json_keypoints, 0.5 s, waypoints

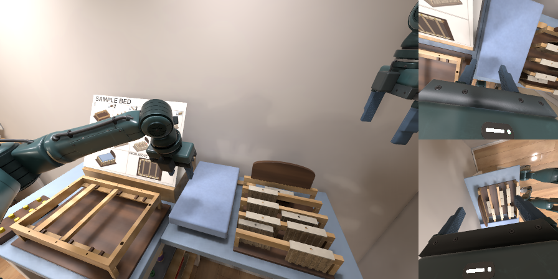R 548 -257 350, 0 -1 -100, -100 0 0, 110. L 459 207 183, 34 -1 -94, 0 -100 2, 50. Base. Head 16 29. Camera 117 25 501, 84 24 -48, 27 -96 0
{"right": {"points": [548.1, -256.8, 470.0, 613.3, -257.2, 350.1, 483.3, -257.6, 349.9]}, "left": {"points": [418.1, 208.6, 295.6, 458.7, 172.1, 183.1, 458.5, 241.9, 182.1]}, "base": [0.0, 0.0, 0.000], "head": [0.273, 0.501]}

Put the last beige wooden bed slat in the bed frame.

{"right": {"points": [548.0, -257.2, 470.1, 613.2, -257.6, 350.2, 483.2, -258.0, 350.0]}, "left": {"points": [418.1, 208.4, 295.6, 458.7, 171.9, 183.2, 458.5, 241.7, 182.2]}, "base": [39.5, -61.0, 0.006]}
